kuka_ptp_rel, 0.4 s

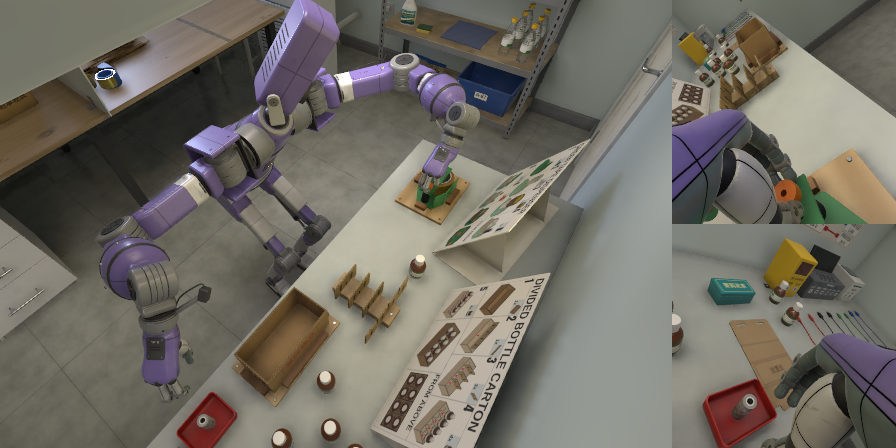R joints 137 95 -73 94 62 -93 45, 419 -619 176, 0 -1 -100, 57 -82 0, 40, tips 15 20 125, 23 74 125, 6 74 125, -10 40 66. L joints 138 54 -97 86 128 -74 -62, 545 197 92, 1 1 -100, 0 100 1, 18, tips 17 -31 123, 23 -64 125, 6 -65 125, -10 -43 56. Torso joints 260. Base. Camera 794 -569 935, -38 46 -81, 80 60 -3

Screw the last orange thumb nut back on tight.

R: PTP_REL {A1 -0.02, A2 0.07, A3 -0.03, A4 0.01, A5 0.03, A6 0.07, A7 -0.02}
L: PTP_REL {A1 -2.20, A2 -17.65, A3 0.64, A4 -22.51, A5 0.44, A6 -31.22, A7 -44.95}
L: GRIP(3.1)
L: SET_thumb({thumb_x -1.4, thumb_y 0.4, thumb_z 0.6})
